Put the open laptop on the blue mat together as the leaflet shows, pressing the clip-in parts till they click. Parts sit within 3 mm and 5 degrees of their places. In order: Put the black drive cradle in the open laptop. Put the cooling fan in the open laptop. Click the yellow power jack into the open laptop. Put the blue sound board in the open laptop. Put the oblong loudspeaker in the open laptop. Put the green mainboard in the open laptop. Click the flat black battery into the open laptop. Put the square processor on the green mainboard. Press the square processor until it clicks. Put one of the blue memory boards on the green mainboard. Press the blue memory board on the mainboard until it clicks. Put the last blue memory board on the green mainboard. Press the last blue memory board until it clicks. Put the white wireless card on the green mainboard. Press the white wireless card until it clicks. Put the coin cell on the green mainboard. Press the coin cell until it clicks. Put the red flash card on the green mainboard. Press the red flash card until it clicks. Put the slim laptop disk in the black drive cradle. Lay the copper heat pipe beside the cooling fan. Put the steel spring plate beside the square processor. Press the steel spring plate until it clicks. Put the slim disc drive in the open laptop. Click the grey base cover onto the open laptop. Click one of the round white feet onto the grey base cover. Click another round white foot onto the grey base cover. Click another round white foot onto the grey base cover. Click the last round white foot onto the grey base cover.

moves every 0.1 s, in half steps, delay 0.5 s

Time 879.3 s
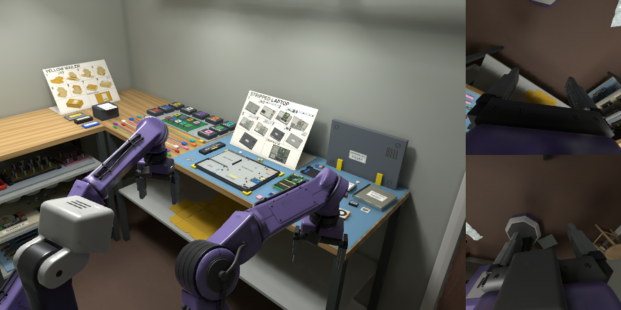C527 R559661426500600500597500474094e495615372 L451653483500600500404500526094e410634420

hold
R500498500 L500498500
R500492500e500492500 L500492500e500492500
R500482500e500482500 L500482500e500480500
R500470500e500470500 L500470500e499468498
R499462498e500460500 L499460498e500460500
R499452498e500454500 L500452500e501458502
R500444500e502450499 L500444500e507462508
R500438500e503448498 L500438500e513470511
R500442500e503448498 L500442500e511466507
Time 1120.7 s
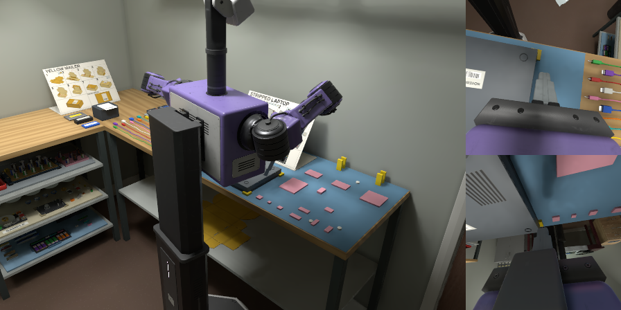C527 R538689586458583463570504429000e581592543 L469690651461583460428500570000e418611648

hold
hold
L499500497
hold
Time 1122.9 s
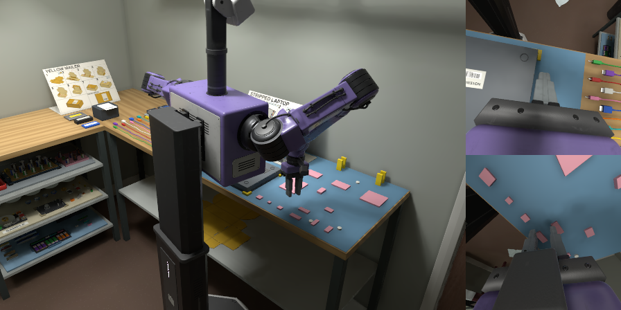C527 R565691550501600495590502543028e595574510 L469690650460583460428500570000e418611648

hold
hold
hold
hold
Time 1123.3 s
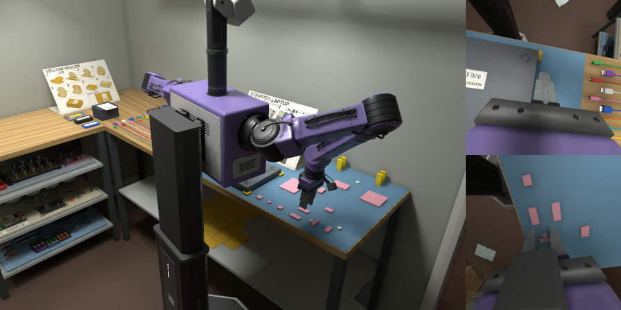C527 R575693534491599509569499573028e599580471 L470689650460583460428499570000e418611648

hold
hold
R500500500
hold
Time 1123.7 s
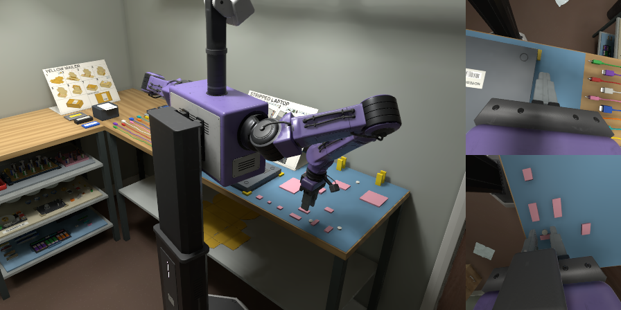C527 R575693534492599508569500572028e599580471 L469690650460583460428499570000e418611648

hold
R505518496
R507538492
R508554491501498503500e516538509
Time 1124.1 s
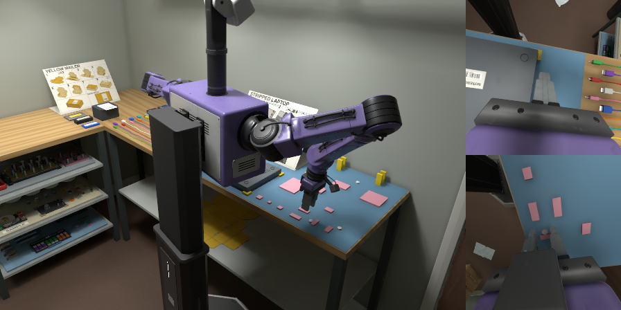C527 R575693534492599508569500572028e599580471 L469690650460583460428499570000e418611648

R507558492e516540512
R505550496e514536513
R502538497
R500520500
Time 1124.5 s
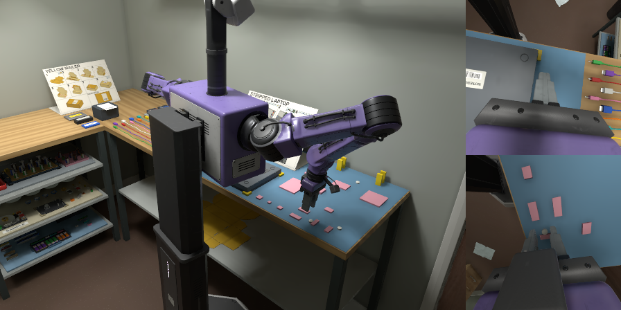C527 R576696533492599508569500572028e599582472 L469690650460583460428499570000e418611648

R500508500
hold
hold
R500500500500500500480
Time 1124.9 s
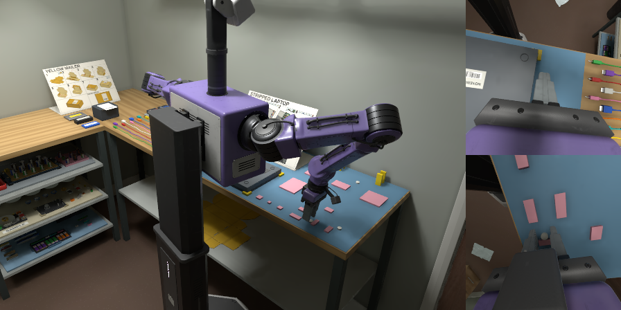C527 R577704532490599508568501573028e602587474 L470690650460583460428499570000e418611648

hold
hold
hold
hold
hold
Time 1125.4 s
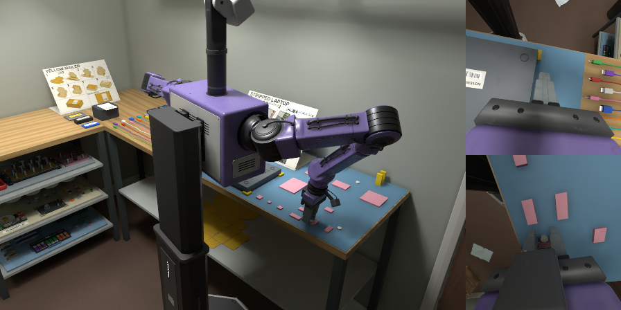C527 R577706532490599508568500573028e602589475 L469690650460583460428499570000e418611648

R501472498
R495446504
R472428528e488454505
R443432555e496458551
R417450579e504468600
R403472594e503482638
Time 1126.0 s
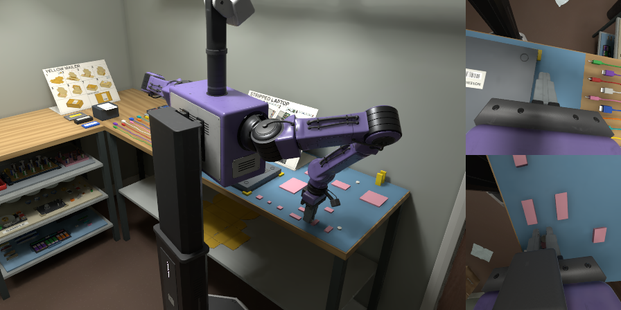C527 R577706532490599508568500573014e602589475 L469690650460583460428499570000e418611648

R392488602e495498656
R390496602502500501500e484508659
R389500602e468514655
R389500602e458518644
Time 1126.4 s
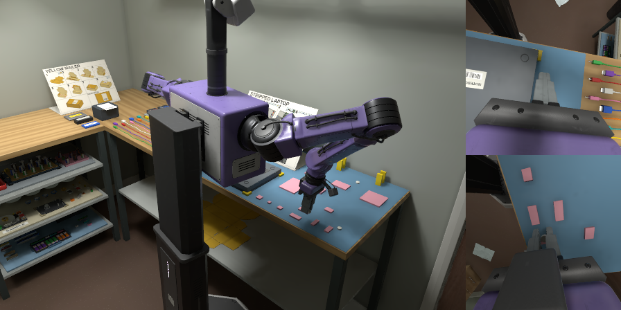C527 R573696536491599509569500573014e601582476 L470689650460583460428499570000e418611648

R391500603e448520634
R391500603e440524623
R393504600e432528613
R398508596e431532599
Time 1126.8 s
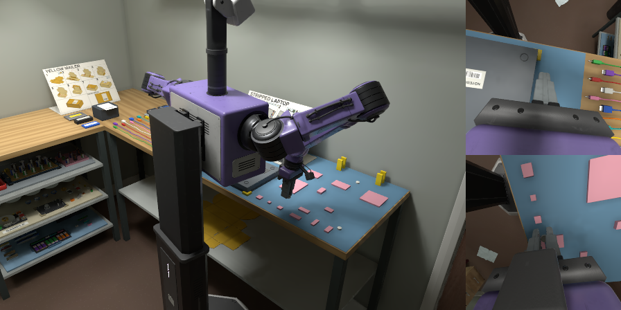C527 R555692553491599507568501573014e600579503 L470690650460583460428499570000e418611648

R418514577e439534578
R441518558e453534556
R467516532
hold
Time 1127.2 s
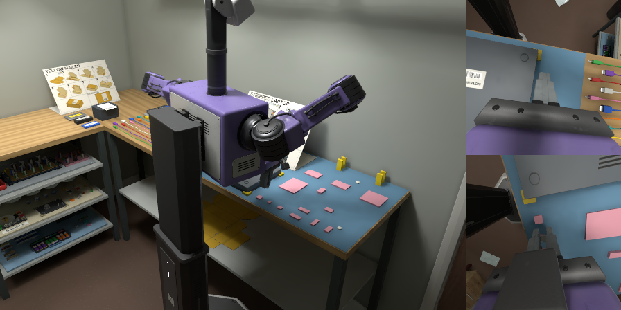C527 R533692573491599508568500573014e588584533 L470690650460583460428499570000e418611648

hold
hold
hold
hold
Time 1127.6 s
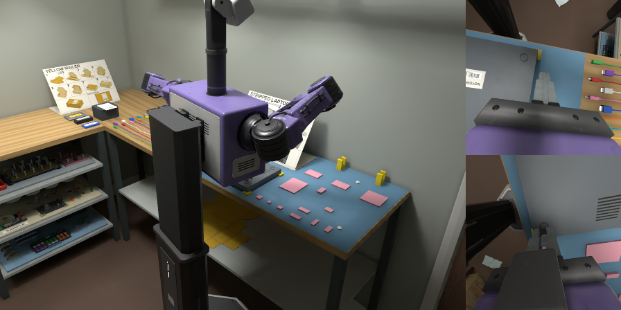C527 R519694586491599508568500573014e579589544 L469690650461583460428500570000e418611648

hold
hold
R502504501500502500500
R502508504
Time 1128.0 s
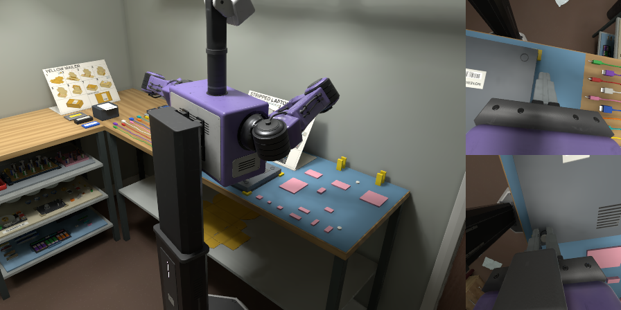C527 R518695587491599508569500573014e578589545 L470690650460583460428499570000e418611648

R502510504
R501510503
R500510500
R500508500
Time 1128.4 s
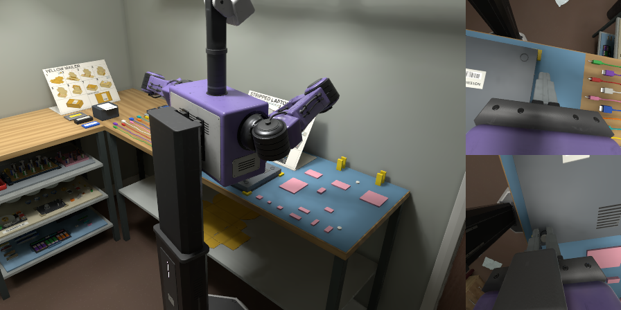C527 R518695587491599508569500573014e578589545 L469690650460583460428499570000e418611648

hold
R503502499
hold
hold
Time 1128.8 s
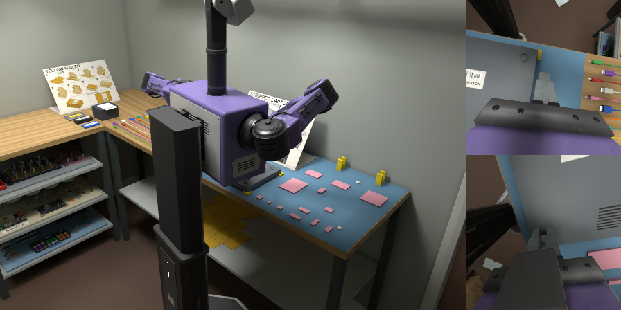C527 R518697588491599508569500572014e578591545 L469690650460583460428499570000e418611648

R503508499
R503514499
R503518499
R503522499
R503524499
R504526498
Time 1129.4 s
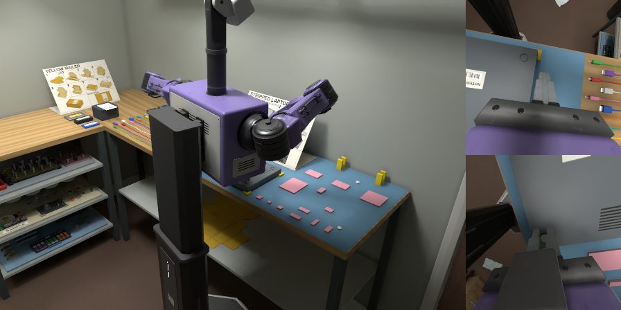C527 R518697588491599508569500572014e578591545 L469690650460583460428499570000e418611648

hold
R504524498
R504516498
R504506498
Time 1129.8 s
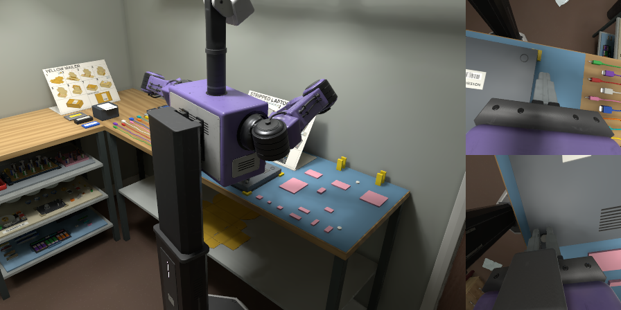C527 R518698588491599509569500572014e577591546 L469690650461583460428499570000e418611648

R504502498
R504500498
hold
hold
hold
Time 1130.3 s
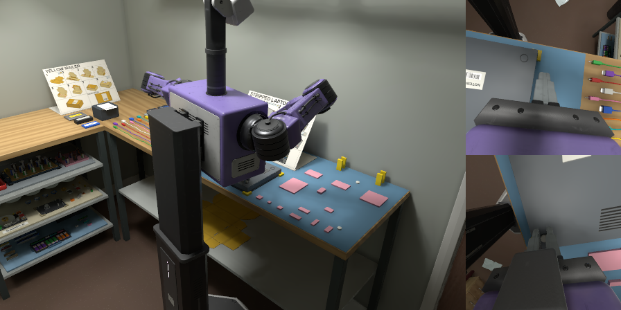C527 R518698588491599509569500572014e577591546 L469690650460583460428499570000e418611648

R501500498500500500500
hold
hold
hold
hold
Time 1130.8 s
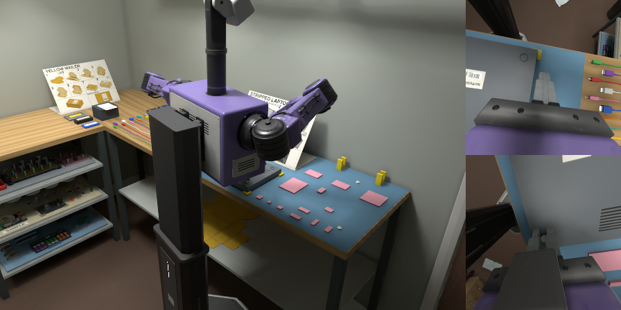C527 R518698588491599509569500572014e577591546 L469690650460583460428500570000e418611648

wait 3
R501500498500500500510
R501500498500500500509
R503500499
R502500501498500499500
hold
R500496500
R501488498
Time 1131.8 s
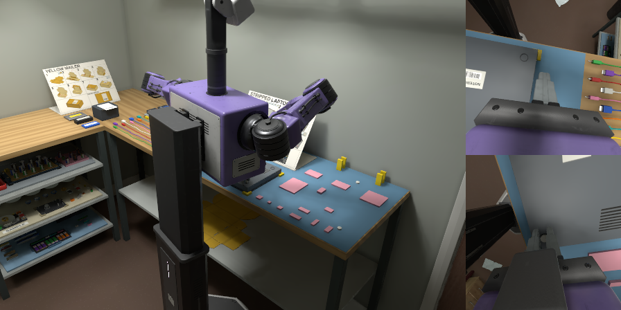C527 R518698588491599509569500572024e577590546 L469690650460583460428499570000e418611648

R501482498
R500478500
R500484500
R500490500
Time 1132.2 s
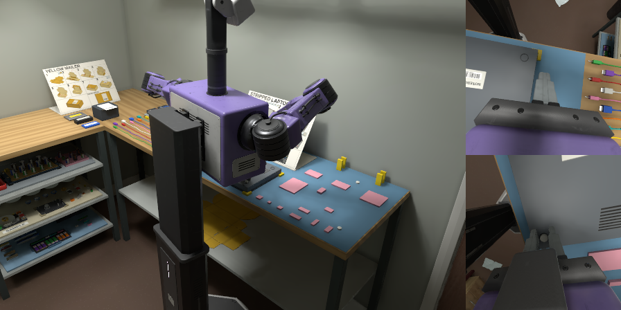C527 R519698588491599508569500572023e577590546 L469690650460583460428499570000e418611648

hold
hold
hold
R501490498498500496500
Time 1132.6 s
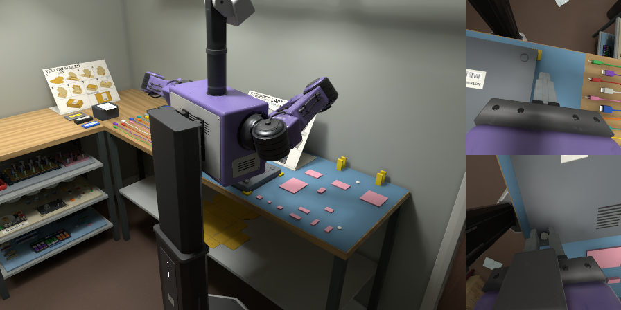C527 R519695588491599508569500572023e577588545 L470690650460583460428499570000e418611648

R502482497493500492500
R504476498489500487500
R504480498487500486500
R502488497490500489500
R501494498
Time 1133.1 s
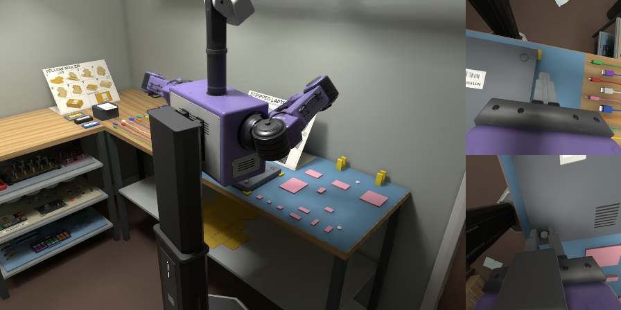C527 R519694588491599508569500572023e578588545 L469690650460583460428499570000e418611648

hold
hold
hold
B500500506
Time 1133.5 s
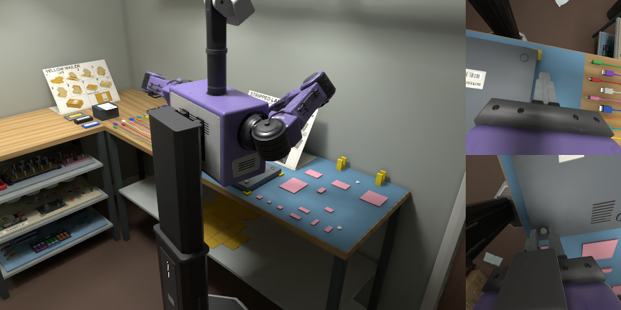C527 R519691587498600503569500572023e574585546 L469690650460583460428499570000e418611648

B500500517
B500500532
L496500500 B500500544
R497500501 B500500555
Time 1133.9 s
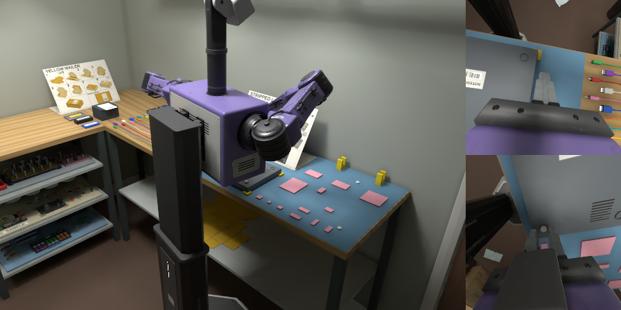C527 R519690587500600501569500572023e573584547 L470690650460583460428499570000e418611648

B500500564
B500500571
L498500499 B500500577
B501500580
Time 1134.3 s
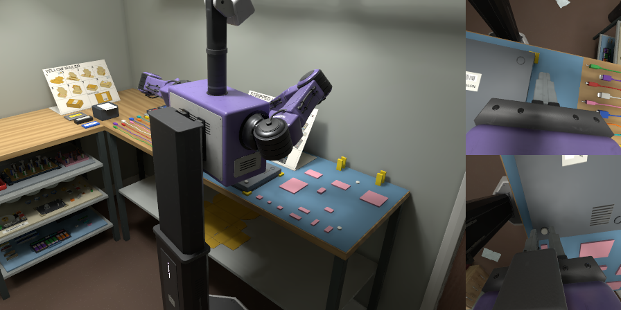C527 R517690588500600501566500575023e572584551 L465690650462583458425499566000e413611645

B501500582
B500500580
B500500577
B500500572
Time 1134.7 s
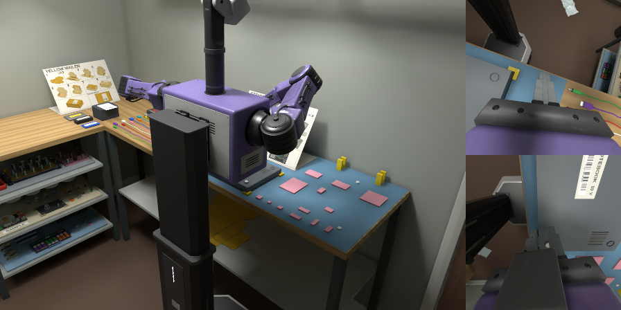C527 R506690594500600500552500585023e567584566 L443690645470583452415499552000e393611631

B500500565
B500500555
B500500544
L503498501 B500500532
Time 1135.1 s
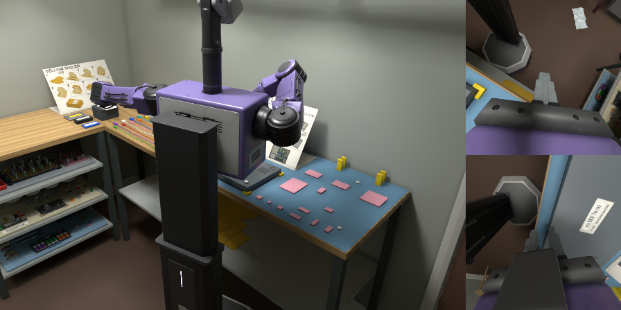C527 R489690598500600500528500596023e553584588 L415690631483583446404500529000e368611602

B500500520
L503498503
L503500503
hold
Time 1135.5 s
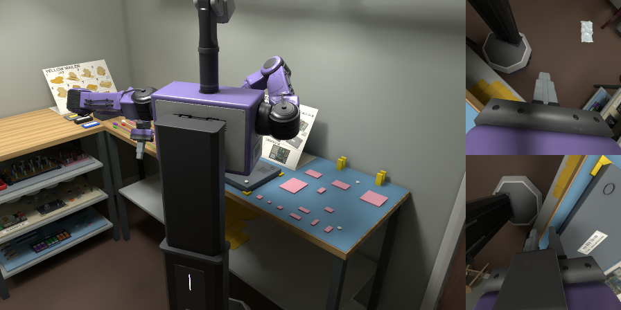C527 R476690597500600500511500599023e543584599 L398690617493583444401500511000e358611582

hold
hold
R528500501500502500505
R560502502500506500500
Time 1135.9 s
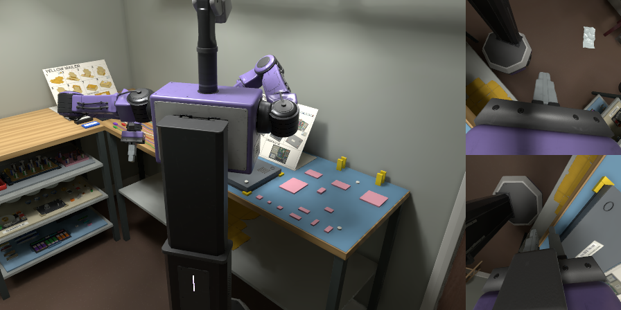C527 R473690597500600500506500600023e540584601 L394690613496583444400500506000e356611578

R604502506500510500500e582476492
R634502506500512500500e607474485
R651502506500514500500e623474476
R654504505500516500500e625474464
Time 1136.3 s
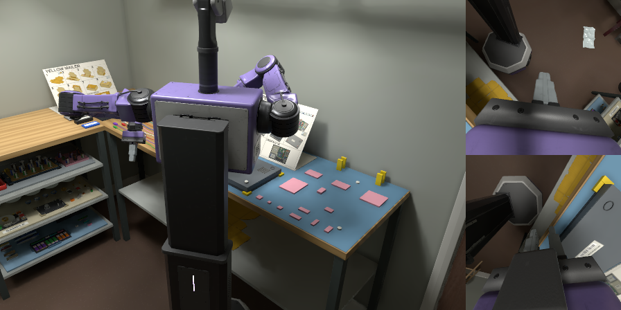C527 R473690597500600500506500600023e540584601 L394690613496583444400499507000e357611578

R657504506499518498500e626478453
R657504506499520498500e627484440
R657504506499520498500e625488428
R657504506499522498500e621492415
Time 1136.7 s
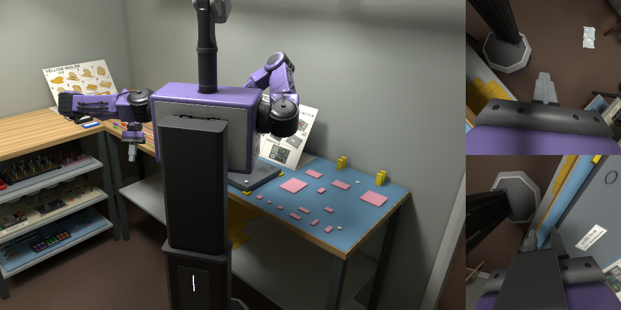C527 R488690598500600501511500599028e552580600 L394690613496583444400500506000e357611578

R657504506499522498500e613496405
R657504506499522498500e605502395
R658504508499522498500e593506391
R658504508499522498500e583512386
